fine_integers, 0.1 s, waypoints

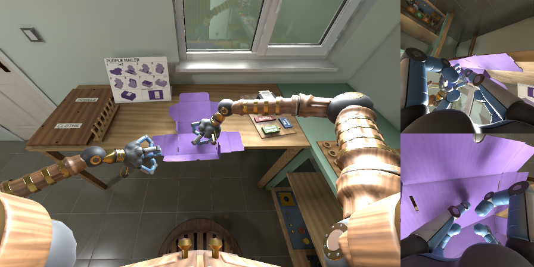R 605 7 842, -7 46 -89, 69 67 29, 17, tips 0 -2 180, 34 0 132, 0 34 132, -34 0 132. L 501 220 885, 40 -68 -61, 8 69 -72, 15, tips 0 0 179, 34 0 132, 0 -34 133, -35 0 132. Base. Head 0 52. Camera 106 2 1563, 62 0 -79, 0 -100 0
60506,720,84248,-10277,-26453,-6029,1657,0,-169,17962,3406,39,13238,-3,3447,13183,-3440,7,13190,50081,21963,88509,-1265,25011,-10888,1467,0,-22,17905,3407,-15,13227,47,-3449,13250,-3466,22,13220,0,0,0,-13,9066

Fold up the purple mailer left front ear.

61502,489,83067,-10385,-26526,-5892,3550,0,-2002,18726,3414,41,13229,8,3472,13251,-3439,13,13184,50224,21953,88429,-1244,25063,-10772,1559,0,-20,17925,3389,-5,13289,19,-3436,13181,-3395,-11,13158,44,-23,-9,-31,9073
